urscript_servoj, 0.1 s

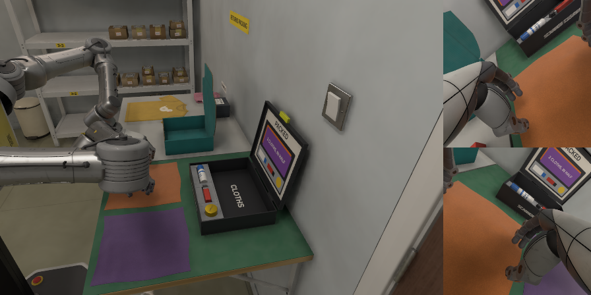R joints 84 22 -91 119 -141 97 -61, 459 40 46, 10 0 -99, 99 -3 10, 43, tips 14 21 134, 25 81 135, 7 81 135, -11 44 71. L joints 70 71 -91 140 -155 72 -81, 466 227 47, 11 0 -99, -99 4 -11, 43, tips 14 -21 134, 25 -81 136, 7 -81 135, -11 -44 71. Torso joints 695. Base. Camera 563 -743 701, 20 82 -53, 97 -22 2
servoj([1.4659, 0.3840, -1.5798, 2.0733, -2.4592, 1.6927, -1.0655]) # right
rq_move(148) # right
set_thumb([0.014, 0.021, 0.134]) # right
set_index([0.025, 0.081, 0.135]) # right
set_middle([0.007, 0.081, 0.135]) # right
set_ring([-0.011, 0.044, 0.071]) # right
servoj([1.2282, 1.2470, -1.5858, 2.4352, -2.7026, 1.2533, -1.4163]) # left
rq_move(148) # left
set_thumb([0.014, -0.021, 0.134]) # left
set_index([0.025, -0.081, 0.136]) # left
set_middle([0.007, -0.081, 0.135]) # left
set_ring([-0.011, -0.044, 0.071]) # left
set_torso([0.695])
set_base([0.000, 0.000, 0.0000])

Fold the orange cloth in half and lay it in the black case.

servoj([1.4629, 0.3813, -1.5832, 2.0698, -2.4636, 1.6910, -1.0646]) # right
set_index([0.025, 0.080, 0.135]) # right
set_middle([0.007, 0.080, 0.135]) # right
set_ring([-0.011, 0.043, 0.071]) # right
servoj([1.2229, 1.2439, -1.5870, 2.4322, -2.7091, 1.2527, -1.4150]) # left
set_index([0.025, -0.080, 0.136]) # left
set_base([0.000, 0.000, -0.0001])
